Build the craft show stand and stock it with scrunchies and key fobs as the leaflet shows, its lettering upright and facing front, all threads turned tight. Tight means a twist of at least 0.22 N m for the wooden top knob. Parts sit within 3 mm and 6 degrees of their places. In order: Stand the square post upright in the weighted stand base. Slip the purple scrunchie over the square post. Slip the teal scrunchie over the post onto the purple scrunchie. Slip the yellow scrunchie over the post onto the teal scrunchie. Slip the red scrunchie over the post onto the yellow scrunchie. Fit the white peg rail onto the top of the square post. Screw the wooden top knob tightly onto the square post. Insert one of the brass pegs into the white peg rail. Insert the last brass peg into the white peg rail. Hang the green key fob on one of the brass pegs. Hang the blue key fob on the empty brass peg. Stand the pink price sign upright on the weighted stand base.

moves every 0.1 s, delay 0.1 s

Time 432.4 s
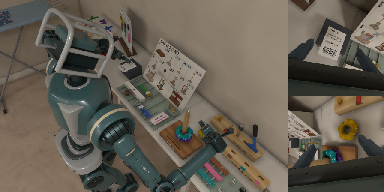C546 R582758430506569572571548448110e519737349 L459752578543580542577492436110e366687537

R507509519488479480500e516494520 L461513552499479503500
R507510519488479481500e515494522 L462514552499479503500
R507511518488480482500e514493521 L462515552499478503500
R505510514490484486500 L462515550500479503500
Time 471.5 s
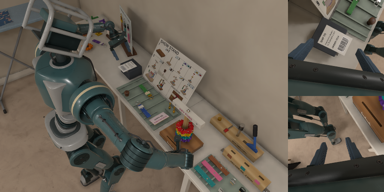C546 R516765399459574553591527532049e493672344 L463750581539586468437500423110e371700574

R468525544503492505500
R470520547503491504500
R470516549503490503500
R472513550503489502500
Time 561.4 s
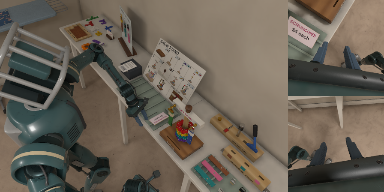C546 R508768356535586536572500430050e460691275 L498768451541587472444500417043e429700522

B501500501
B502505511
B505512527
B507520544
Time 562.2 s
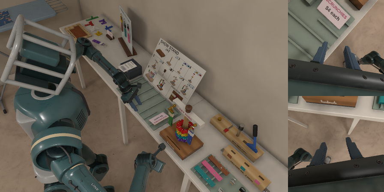C546 R516768395526587543585500447050e487691306 L487768486546587481462500407043e404700540

B504512527
hold
hold
hold
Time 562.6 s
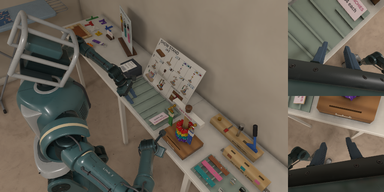C546 R517768404524587544587500451050e491691313 L483768493547587483467500406043e398700543

hold
hold
hold
R500500514498501498519
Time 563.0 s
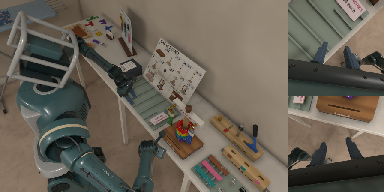C546 R517768404525586544587500451050e491691313 L483768493547587484467500406043e398700543

R500501530495503496500
R500502545493506496500
R500501553493508495500e528513563
R499501557495510496500e523511570
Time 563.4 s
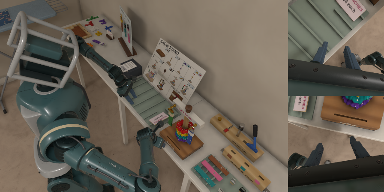C546 R518769422533588533583489445069e502696334 L483768493547587484467500406043e398700543

R499501556497511497500e515510569
R499501557498513498500
R498501557499514500500
R497501557499515503500
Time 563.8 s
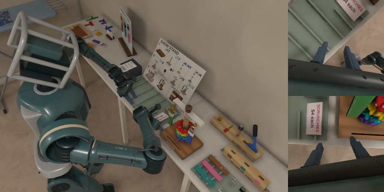C546 R518769447542588522570484430069e506702365 L483768493547587484467500406043e398700543

R497501553499515504500
R497501543500513504500
R498501530500509504500
R499501515500504502500
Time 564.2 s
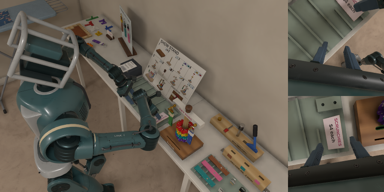C546 R518769467540591513555488418069e501705387 L483768493547587484467500406043e398700543

R500501505
hold
hold
hold
hold
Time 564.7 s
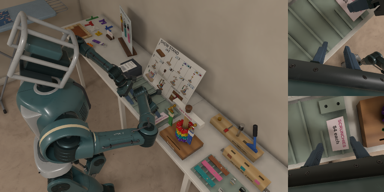C546 R518770467540591513555488418069e500705388 L483768493547587484467500406043e398700543

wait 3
R505509499500501500500
R509519499
R508522500
R507521500
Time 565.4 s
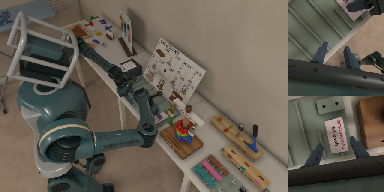C546 R520775467540591513555488417069e499708388 L483768493547587484467500406043e398700543

R506519500500501500500
R504516501
R502509501
hold
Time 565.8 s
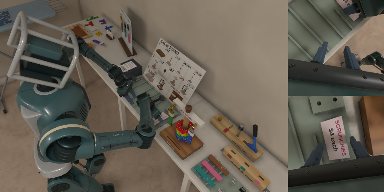C546 R523783467540591513554488417069e497711390 L483768493547587484467500406043e398700543

hold
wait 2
R500501500
R500502500
R500502500
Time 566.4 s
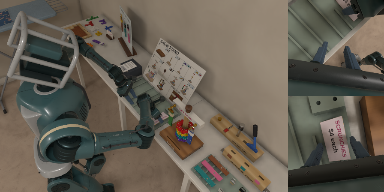C546 R523783467540591513554488417069e497711390 L483768493547587484467500406043e398700543

R500502500
R500502500
R500502500
R500502500
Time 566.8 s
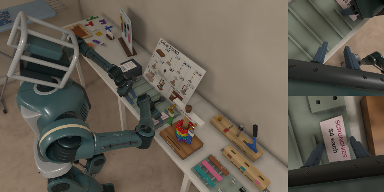C546 R523784467540591513554488417069e497712390 L483768493547587484467500406043e398700543

hold
R500501500
R500501500
hold
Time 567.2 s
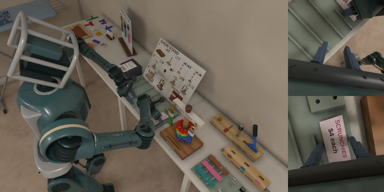C546 R523784467540591513554488417069e497712390 L483768493547587484467500406043e398700543

hold
hold
R500501500
hold
R500502500
R500500500
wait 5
R501500499500500500496
hold
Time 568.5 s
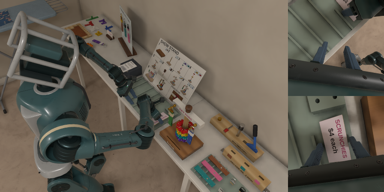C546 R523785467540591513554488417068e497712390 L483768493547587484467500406043e398700543

hold
hold
R500500500500500500496
hold
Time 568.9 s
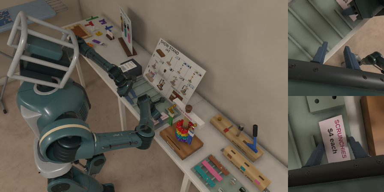C546 R523785467540591513554488417061e497712390 L483768493547587484467500406043e398700543

R500500500500500500496
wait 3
R500500500500500500496
hold
hold
R500487500 L503498502497496494487
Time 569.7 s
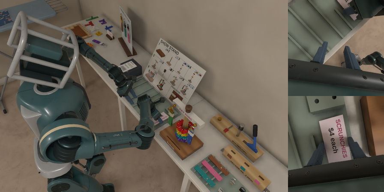C546 R523785467540591513554488417059e497712390 L483768493547587484467500406043e398700543

R499474501500497500500 L507496505493491488500
R495470504500488501500 L509494507488489482500
R490473509499479501500 L512492509485488478500
R488481511499474500500 L512491510482491478500
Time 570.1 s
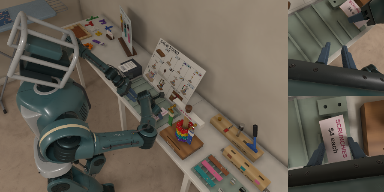C546 R521773469537591519568488428059e500706387 L487766496570569480481491402030e388702543

R487487512501471499500 L511490509481496478500
R488489511502470498500 L511490509479503481500
R488489511502469497500 L510490509476509485500
R489490511503470495500 L510489509477514490500e509503500
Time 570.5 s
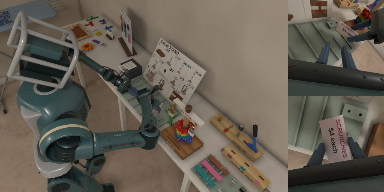C546 R515768474526590534593486465059e502703384 L492761500584538460473465410030e382706542

R491491510504472494500 L507491507480518497500e519501501
R492492510505472492500 L505494504482520505500e528499502
R494493509506472490500 L505496503485521511500
R494494509507472488500 L507500497490517511500
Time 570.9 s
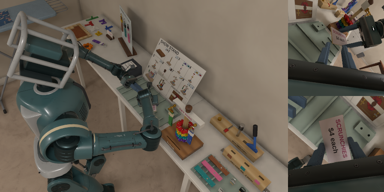C546 R512764479519585549597475506059e504701380 L494759502566526429453441434030e394706542

R496495508507472486500 L512503487495509506500
R497497507508472484500 L512504484
R498498506508474483500e502497493
R500501505508476481500e502497494
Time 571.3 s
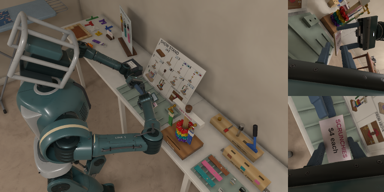C546 R510763482513576564578452540059e505700377 L498760498558526423451436441030e401708541

R502502504509478480500e501501494 L500500500
R503503502508481482500
R503503501506486485500
R502503500503492490500
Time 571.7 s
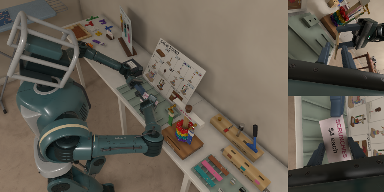C546 R511764483512565575548430553059e505701374 L498760498559526423451436441030e401708541

hold
R500500500
hold
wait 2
L499502497500498501500
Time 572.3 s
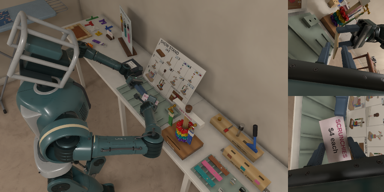C546 R512765483512564576544428554059e505701374 L498760498559526423451436441030e401708541

L499504494499497501500
L502504491
L507503489
L506502493
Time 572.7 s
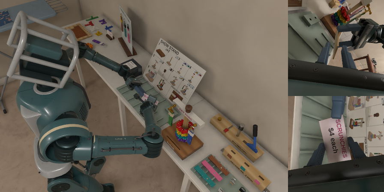C546 R511765483512564576544428554059e505701374 L499761495560526425453435440030e402709540

L502501498
hold
L500500500500500501470
L500500500
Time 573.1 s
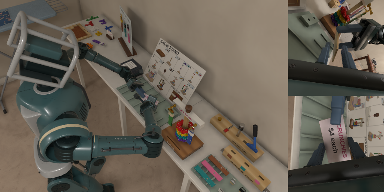C546 R511765483512564576544428554059e505701374 L500762494560526425454435440026e402709540

L500500500500500500500
hold
hold
hold
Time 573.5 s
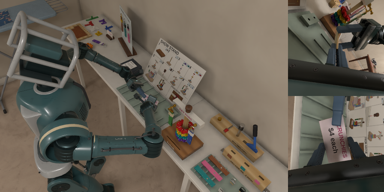C546 R512765483512564576544428554059e505701374 L500762494560526425454435440003e402709540

hold
R500500500501499500500
hold
hold
R500500500500500500519
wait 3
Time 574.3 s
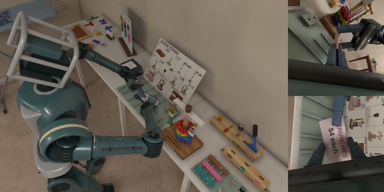C546 R512765483512564576544428554059e505701374 L500762494560526425454435440003e402709540

hold
hold
hold
hold
R500499499
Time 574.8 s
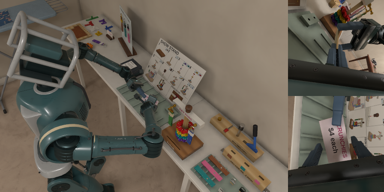C546 R512765483512564576544428554078e505701374 L500762494560526425454435440003e402709540

R499493492
R498487485
R498485482 L500500499
R498487485
